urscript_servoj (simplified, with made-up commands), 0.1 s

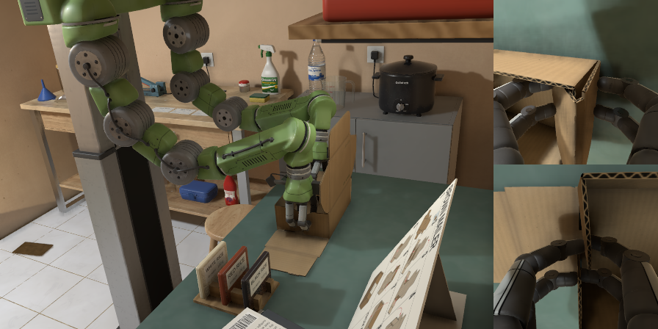R joints -12 16 22 72 125 141 47, 550 -97 30, 1 1 -100, 0 100 1, 0, tips 18 5 135, 18 18 147, -18 10 131, -18 -5 125. L joints -1 -5 51 59 154 130 48, 513 100 28, -1 -36 -93, 2 93 -36, 44, tips 18 29 131, 18 -30 131, -18 -30 131, -18 29 130. Torso joints 715. Base. Camera 911 -1050 672, -43 81 -41, 90 43 -9
right: servoj([-0.2074, 0.2743, 0.3899, 1.2620, 2.1902, 2.4635, 0.8224])
right: rq_move(255)
right: set_thumb([0.018, 0.005, 0.135])
right: set_index([0.018, 0.018, 0.147])
right: set_middle([-0.018, 0.010, 0.131])
right: set_ring([-0.018, -0.005, 0.125])
left: servoj([-0.0177, -0.0884, 0.8824, 1.0301, 2.6954, 2.2750, 0.8322])
left: rq_move(167)
left: set_thumb([0.018, 0.029, 0.131])
left: set_index([0.018, -0.030, 0.131])
left: set_middle([-0.018, -0.030, 0.131])
left: set_ring([-0.018, 0.029, 0.130])
set_torso([0.715])
set_base([0.000, 0.000, 0.0000])

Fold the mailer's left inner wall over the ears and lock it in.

right: servoj([-0.2107, 0.2832, 0.3752, 1.2458, 2.1924, 2.4501, 0.8295])
right: set_thumb([0.018, 0.013, 0.130])
right: set_index([0.018, 0.004, 0.142])
right: set_middle([-0.018, -0.015, 0.113])
right: set_ring([-0.018, 0.015, 0.112])
left: servoj([-0.0174, -0.0873, 0.8808, 1.0299, 2.6962, 2.2721, 0.8328])
left: rq_move(168)
left: set_middle([-0.018, -0.029, 0.131])
set_base([0.000, 0.000, 0.0002])
